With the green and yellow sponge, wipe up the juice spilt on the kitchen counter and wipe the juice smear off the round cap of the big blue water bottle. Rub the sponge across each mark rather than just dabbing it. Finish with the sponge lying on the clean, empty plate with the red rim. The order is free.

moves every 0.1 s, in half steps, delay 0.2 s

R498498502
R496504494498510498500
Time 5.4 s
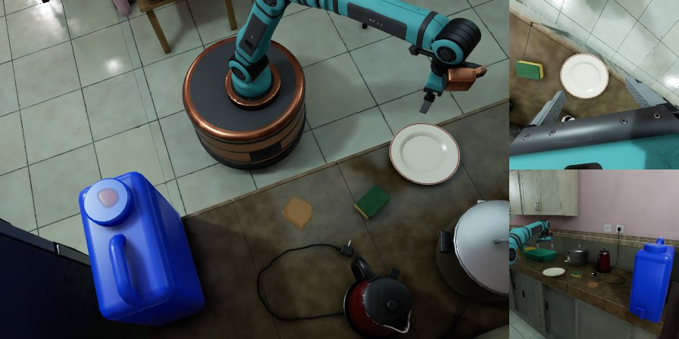C567 R594780414500600500543500590110

R490514480496524494500
R484528464492542488500
R478540448488556484500
R474550438484568482500
R470552432482574482500
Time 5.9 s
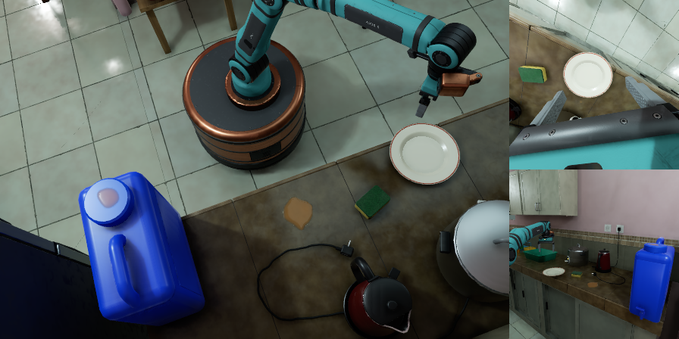C567 R593783410503600498555500583110

R468554428480576482500
R466554426478576484500
R464554426476576488500
R462552426474578490500
R462552428474578494500
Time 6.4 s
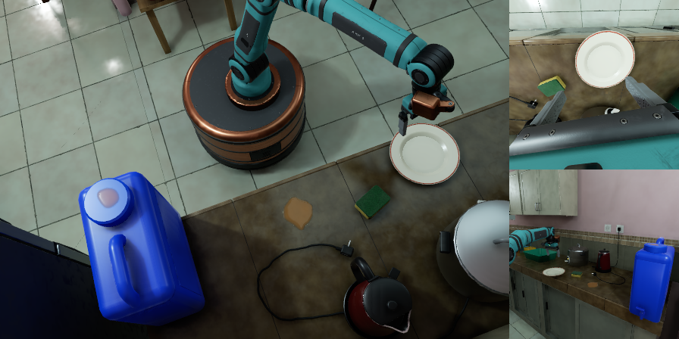C567 R587794396510598482588500547110

R462552428472578496500
R462552428472576498500
R460552428472576502500
R458552430474576504500
R456552432474578506500
